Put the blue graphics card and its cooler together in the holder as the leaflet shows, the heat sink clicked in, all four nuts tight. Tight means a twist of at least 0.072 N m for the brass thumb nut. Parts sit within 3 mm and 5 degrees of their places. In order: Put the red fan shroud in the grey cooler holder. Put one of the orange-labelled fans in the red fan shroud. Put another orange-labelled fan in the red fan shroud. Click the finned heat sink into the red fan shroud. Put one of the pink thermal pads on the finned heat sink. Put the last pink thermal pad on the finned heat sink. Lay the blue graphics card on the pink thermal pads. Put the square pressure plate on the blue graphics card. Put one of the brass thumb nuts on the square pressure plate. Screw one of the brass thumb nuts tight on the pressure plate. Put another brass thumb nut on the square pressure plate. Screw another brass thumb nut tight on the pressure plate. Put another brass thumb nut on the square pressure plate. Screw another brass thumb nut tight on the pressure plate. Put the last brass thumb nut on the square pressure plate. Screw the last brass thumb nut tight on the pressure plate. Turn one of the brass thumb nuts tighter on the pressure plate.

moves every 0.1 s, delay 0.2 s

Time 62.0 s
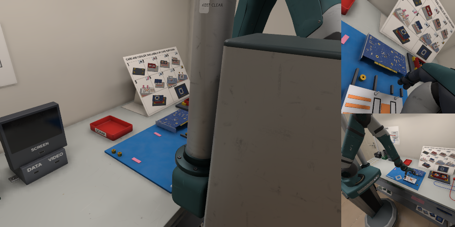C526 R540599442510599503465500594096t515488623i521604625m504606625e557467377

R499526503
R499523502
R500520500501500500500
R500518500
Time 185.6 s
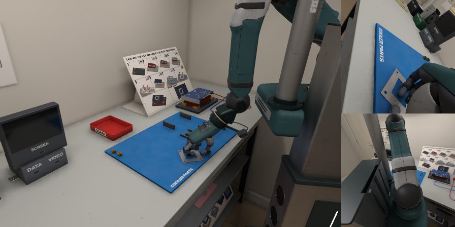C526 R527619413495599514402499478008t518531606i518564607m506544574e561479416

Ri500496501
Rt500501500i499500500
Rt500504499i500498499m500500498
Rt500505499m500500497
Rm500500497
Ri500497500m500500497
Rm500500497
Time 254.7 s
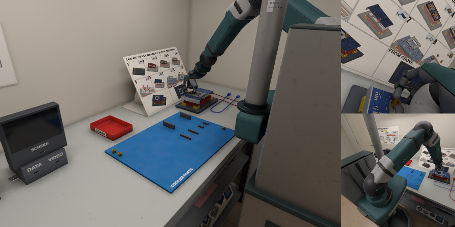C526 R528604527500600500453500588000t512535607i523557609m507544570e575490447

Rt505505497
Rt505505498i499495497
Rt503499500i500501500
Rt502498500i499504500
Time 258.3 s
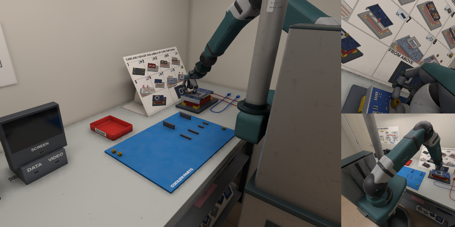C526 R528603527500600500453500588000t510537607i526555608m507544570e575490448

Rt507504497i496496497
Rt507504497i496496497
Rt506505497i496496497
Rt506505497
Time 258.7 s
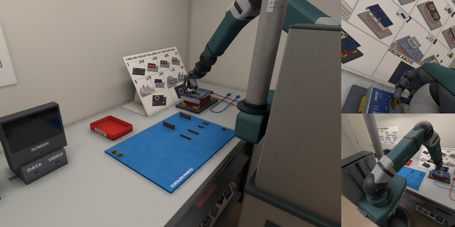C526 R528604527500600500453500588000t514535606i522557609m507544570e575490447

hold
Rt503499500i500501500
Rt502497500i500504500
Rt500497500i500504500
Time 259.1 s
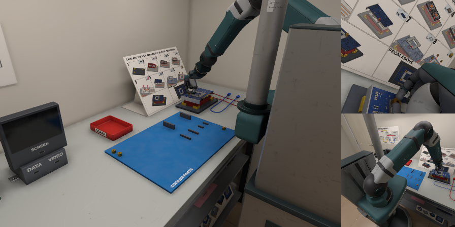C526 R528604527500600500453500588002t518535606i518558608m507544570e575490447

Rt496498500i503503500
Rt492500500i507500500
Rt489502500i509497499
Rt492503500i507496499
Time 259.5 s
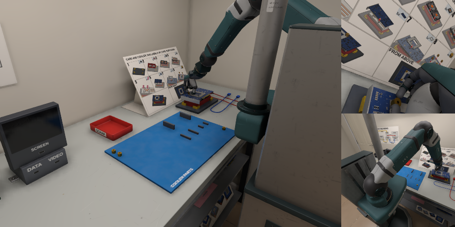C526 R528604527500600500453500588007t517532606i520562609m507544570e575491448

Rt497504500i503495499
Rt502506499i498493499
Rt505507498i496492498
Rt505505499i496494498
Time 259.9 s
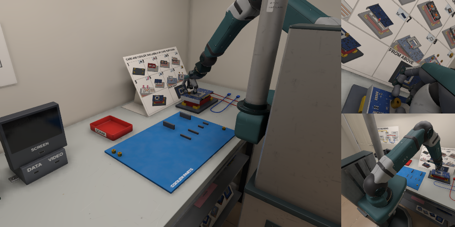C526 R528604527500600500453500588001t508535606i528558608m507544570e575491448

Rt505504499
Ri496496498
Rt506504498i496496497
Rt506504497i495496497
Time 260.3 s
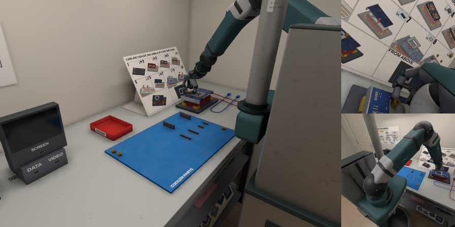C526 R528603527500600500453500588000t510537606i526555608m507544570e575490447

Rt507504497i496496497
Rt507504497i497495497
Ri498495497
Rt505505498
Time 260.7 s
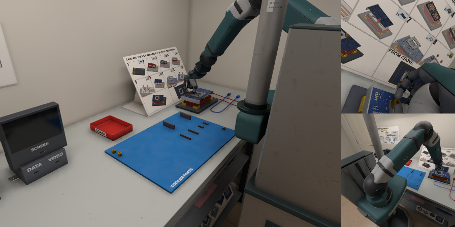C526 R528603527500600500453500588001t515535606i521558609m507544570e575490447

Rt503499500i499501499
Rt502498500i499504500
Rt501497500i499505500
Rt498498500i502503500
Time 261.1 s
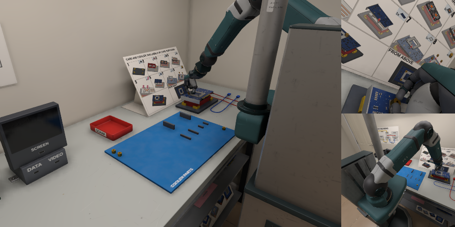C526 R528604527500600500453500588002t518534606i518559608m507544570e575490447

Rt494500500i506500500
Rt490501500i509497500
Rt490502500i509496500
Rt494503500i504496499
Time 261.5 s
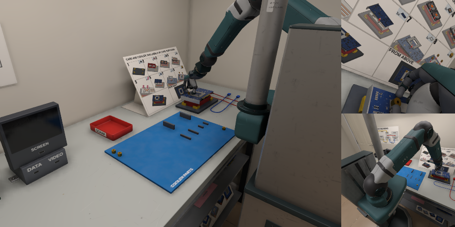C526 R528604527500600500453500588006t515532606i522562609m507544570e575491448

Rt500505499i499494498
Rt505507499i496493498
Rt506506499i496493498
Ri497496499
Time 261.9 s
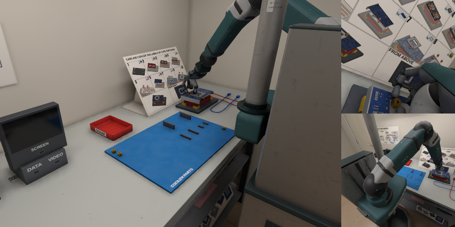C526 R528604527500600500453500588000t508536606i527556607m507544570e575491448

Rt505504498
Rt505504498i496496498
Rt506504497i496496497
Rt507504497i496496497
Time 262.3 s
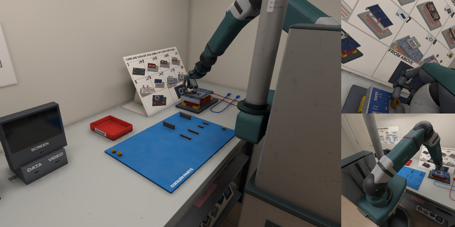C526 R528603527500600500453500588000t511536607i525556609m507544570e575490447

Rt507504497i497496497
Ri497495497
Rt505505498
Rt503499500i499500499
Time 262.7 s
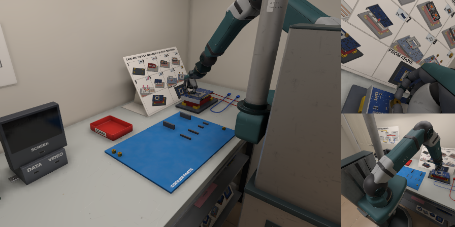C526 R528603527500600500453500588001t516535606i521558609m507544570e575490447

Ri500502500
Rt502498500i499505500
Rt500498500i500504500
Rt496498500i504502500
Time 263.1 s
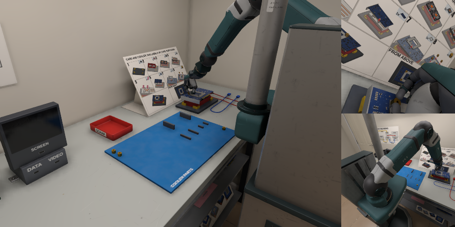C526 R528604527500600500453500588003t519534606i519559609m507544570e575490447

Rt491500500i508499500
Rt489502500i509496500
Rt492503500i506495499
Rt498504500i501494499
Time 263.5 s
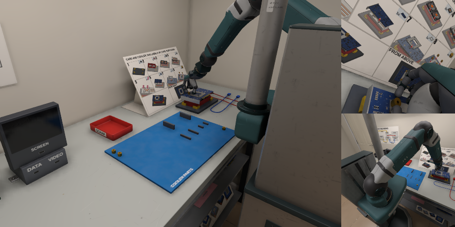C526 R528604527500600500453500588006t513532606i524562609m507544570e575491448

Rt503506499i497493498
Rt505507498i495493498
Rt505505499
Ri497496498
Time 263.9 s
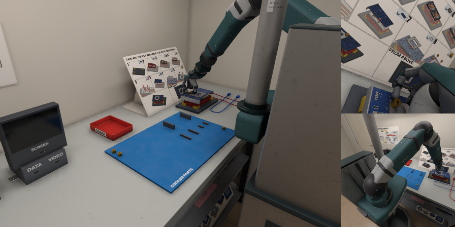C526 R528604527500600500453500588000t509537606i526555608m507544570e575491448

Rt505504498
Rt506504497i497496497
Rt506504497i496496497
Rt507504497i496496497
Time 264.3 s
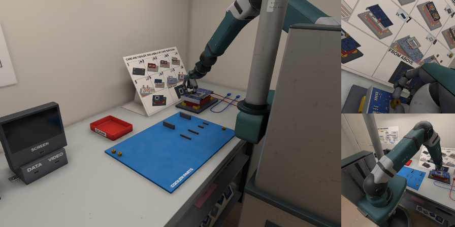C526 R528603527500600500453500588000t511536607i525556609m507544570e575490447

Ri497495497
Rt506505497i498495497
hold
Rt503499500i499501500
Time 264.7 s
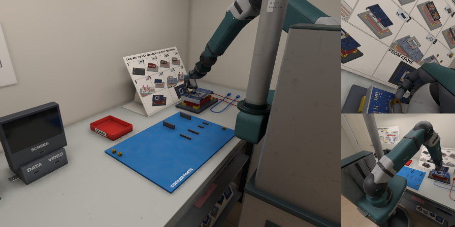C526 R528603527500600500453500588001t516535606i520558609m507544570e575490448

Rt502498500i499504500
Rt501497500
Rt498498500i503503499
Rt493500500i507500499
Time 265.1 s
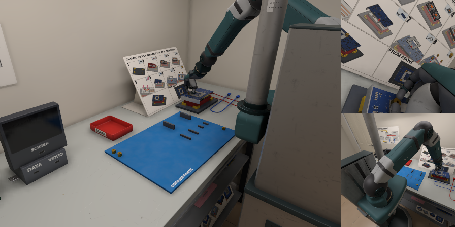C526 R528604527500600500453500588004t519533606i518560609m507544570e575490448

Rt490502500i510498500
Rt490502500i508497500
Rt495503500i503495500
Rt501505499i498493498
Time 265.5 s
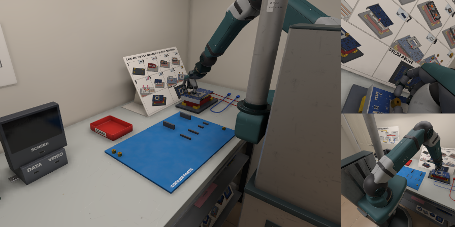C526 R528604527500600500453500588004t511533606i526561608m507544570e575491448

Rt505508499i496492498
Rt506506499i496494498
hold
Rt505504498i496496498
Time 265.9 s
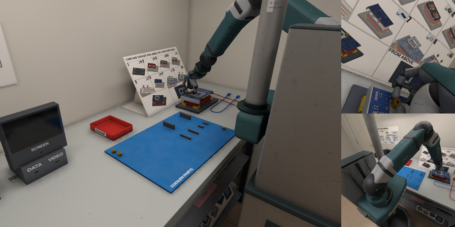C526 R528604527500600500453500588000t509537606i526555608m507544570e575490448

Rt505503497i496496497
Rt506504497i496496497
Rt506504497i496496497
Rt507505497
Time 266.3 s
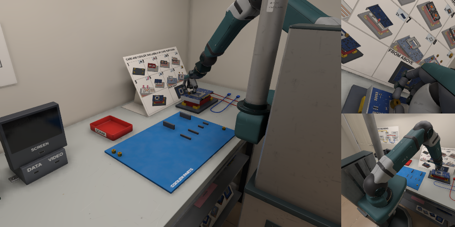C526 R528603527500600500453500588000t512536606i524556609m507544570e575490447

Ri497495497
Rt506505498
Rt503499500i499500499
Rt503498500i500503500
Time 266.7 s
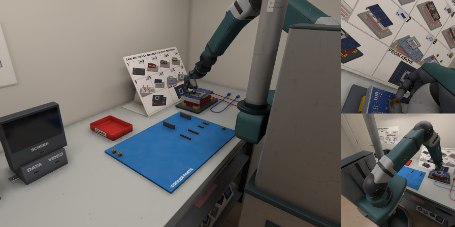C526 R528603527500600500453500588001t516535606i519558609m507544570e575490447

Rt502497500i500505500
Rt499498500i501504500
Rt494499500i505501500
Rt490501500i508498500
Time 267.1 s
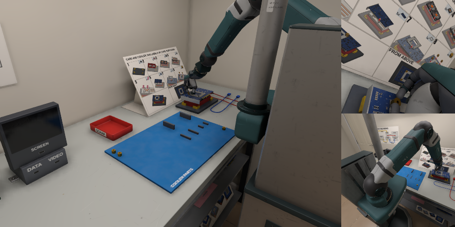C526 R528604527500600500453500588006t519532606i518562609m507544570e575490448

Rt489502500i509496500
Rt493503500i505495499
Rt499505499i500494498
Rt504507499i496493498
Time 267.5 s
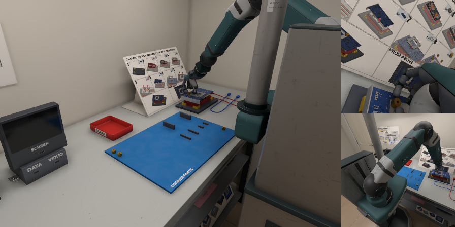C526 R528604527500600500453500588004t509533606i527560609m507544570e575491448

Rt506507498i496493498
Rt505504499
Ri497496498
Rt505503498
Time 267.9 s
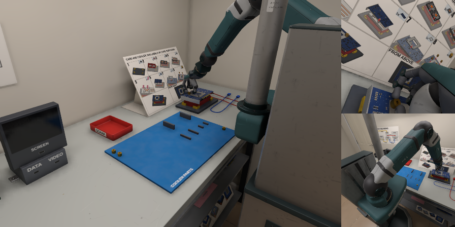C526 R528603527500600500453500588000t509537606i526555608m507544570e575490447

Rt506504498i496496497
Rt507504497i496496497
Rt507504497i496496497
Rt507505497i497495497
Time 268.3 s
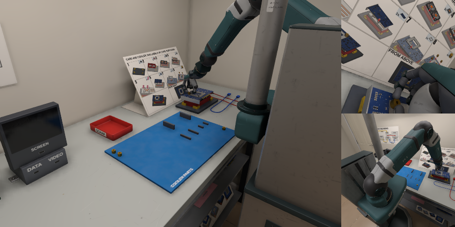C526 R528603527500600500453500588000t512536606i524557609m507544570e575490447

Ri498495497
Rt505505498
Rt503503498i500496498
Rt503500499i500501499
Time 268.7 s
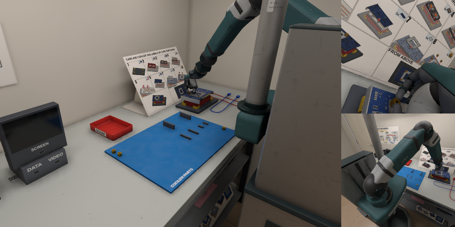C526 R528603527500600500453500588002t516535606i519558609m507544570e575490448

Rt502498500i499505500
hold
Rt500498500
Ri500501500
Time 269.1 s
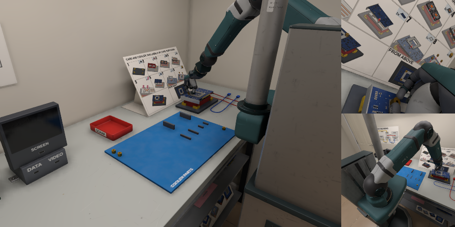C526 R528604527500600500453500588004t519533606i518561608m507544570e575490447

Rt499499500i501500500
Rt500500501i500501500
Rt500499501m500500502
Rt499498500i499501499m500500504
Ri500500499
Rt499505500i501494499
Rt500505500i501495500
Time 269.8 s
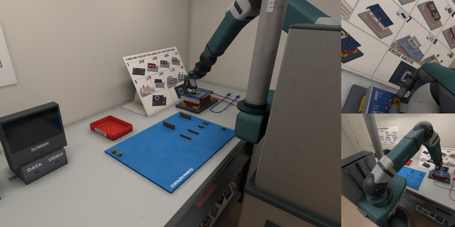C526 R528604527500600500453500588008t519531606i518564608m507544572e575491448

Rt500504500i501495500
Rt500497500i500495500
Rt500499499i500498499
Rt500502498i500497498m500500497
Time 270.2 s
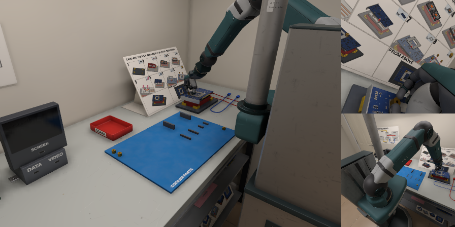C526 R528604527500600500453500588003t518534607i519559608m507544574e575490448

hold
Rt501504499i501496498m500500497
Rm500500497
Ri501495498m500500497
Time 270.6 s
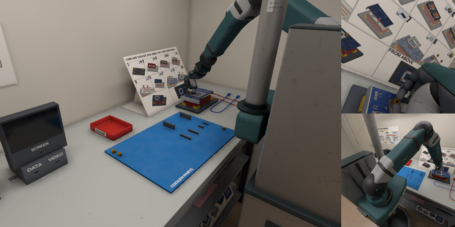C526 R528604527500600500453500588003t518534606i518558608m507544571e575491448

Rt500503499m500500497
Rm500500497
Rm500500497
hold
Rm500500497
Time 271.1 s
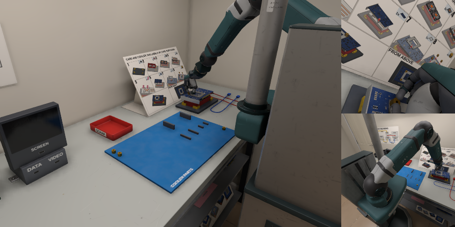C526 R528604527500600500453500588002t518534606i519558608m507544567e575490448

hold
hold
hold
hold
hold
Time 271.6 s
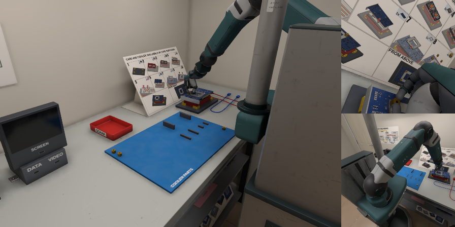C526 R528604527500600500453500588002t517534606i518558608m507544563e575490448

Ri500498499m500500501
Rt500499500i500504500m500500502
Rt499498500i501505500m500500503
Rt496498500i504503500m500500503
Rt493500500i508500500m500500503
Rt491501500i509497500
Rt493502500i506496500m500500502
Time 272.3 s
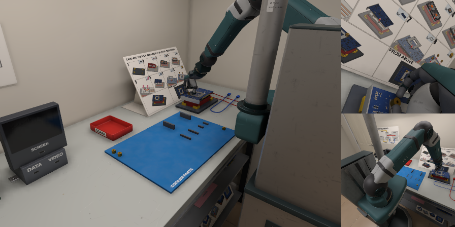C526 R528604527500600500453500588006t515532606i521562608m507544567e575490448

Rt497504499i501495499
Rt502506499i497493498
Rt505508499i496492498m500500501
Rt505505499
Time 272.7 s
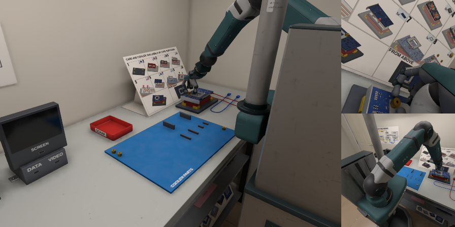C526 R528604527500600500453500588001t508535605i528557608m507544569e575491448

Rt505504499i497496498
Rt505503498i496496497
Rt506503498
Rt507503498i496496497
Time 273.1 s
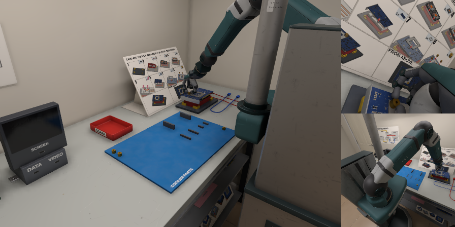C526 R528603527500600500453500588000t509537606i526555608m507544570e575490447

Rt508504497i496496497m500500501
Ri496496497
Rt506505497i497495497
Rt505505497
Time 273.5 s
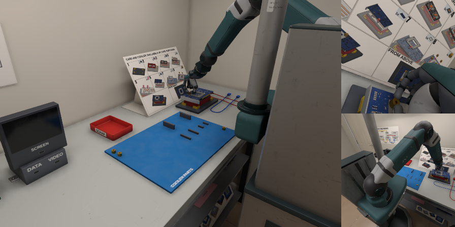C526 R528603528500600500453500588001t514535606i521558608m507544570e575490448

Rt503499500i499501500
Rt502498500i499504500
Rt501497500i499505500
Rt498498500i502503500
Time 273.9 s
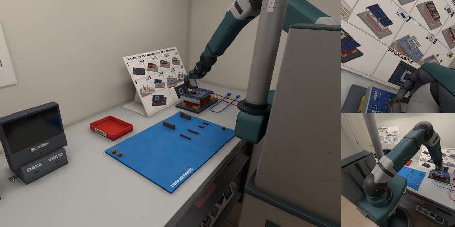C526 R528604527500600500453500588002t518534606i518558608m507544570e575490448

Rt494499500i506501500
Rt490501500i509498500
Rt490502500i509496500
Rt494503500i504495499
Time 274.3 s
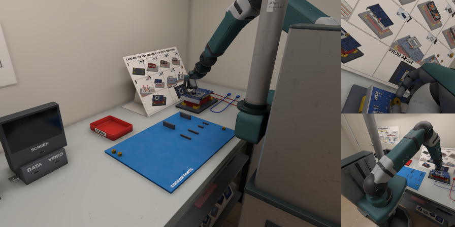C526 R528604527500600500453500588006t515532606i522562608m507544570e575491448

Rt500505499i499494498
Rt505507499i496492498
Rt506506499i496494498
hold
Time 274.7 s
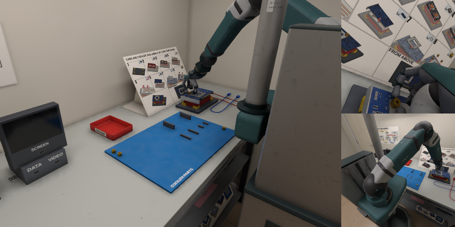C526 R528604527500600500453500588000t508536605i527556607m507544570e575491448

Rt505504499
Rt505503498i496496497
Rt506503498
Rt506503497i495496497
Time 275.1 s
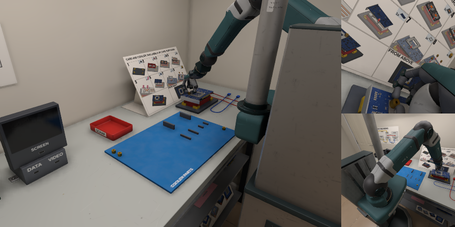C526 R528603527500600500453500588000t510537606i526556608m507544570e575490447

Rt506504497
Rt506505497i497495497
hold
Rt503499500i498500500
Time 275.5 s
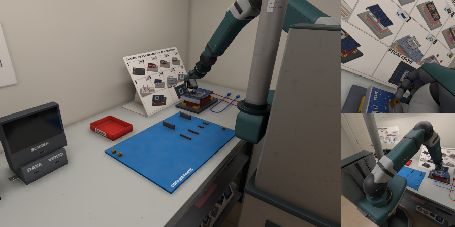C526 R528603527500600500453500588001t515535606i520558608m507544570e575490447

Rt503498500i499503500
Rt502497500i499505500
Rt501498500i501504500
Rt496499500i505502500
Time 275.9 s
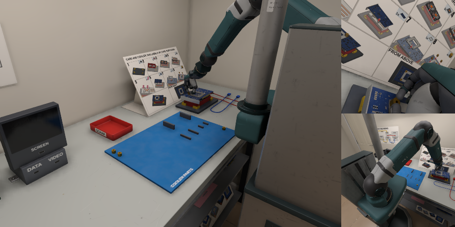C526 R528603527500600500453500588003t518533606i518560608m507544571e575490447

Rt491501500i508499500
Rt489502500i509496499
Rt492503500i506495499
Rt498504500i501494499
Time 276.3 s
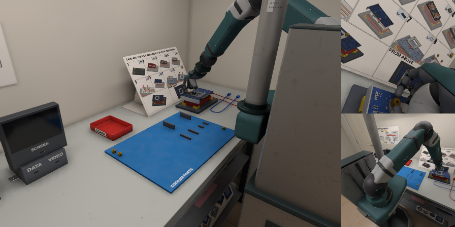C526 R528604527500600500453500588006t512532606i524562608m507544571e575491448

Rt503506499i497493499
Rt505507498i495493498
Rt505505499
Rt505504499i497496498
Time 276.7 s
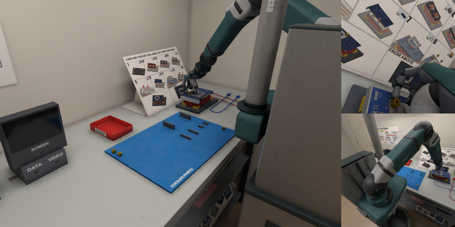C526 R528604527500600500453500588000t509537606i527555608m507544571e575491448

Rt506503498i497496497
Ri497496497
Rt506503497i496496497
Rt506504497i496496497
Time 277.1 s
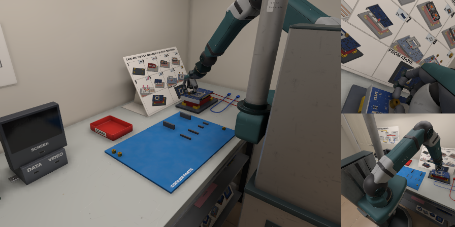C526 R528603527500600500453500588000t511536606i525556609m507544571e575490447

Rt506504497i496496497
Rt506505497
hold
Rt503499500i499501500
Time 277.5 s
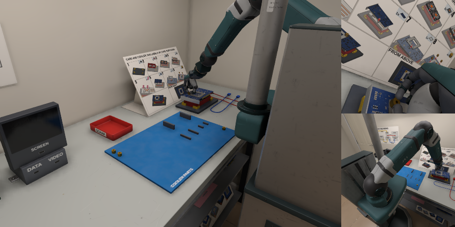C526 R528604527500600500453500588001t515535606i519558608m507544571e575490448

Rt502498500i499504500
Rt502497500i500505500
Rt498498500i503503500
Rt493500500i507500500
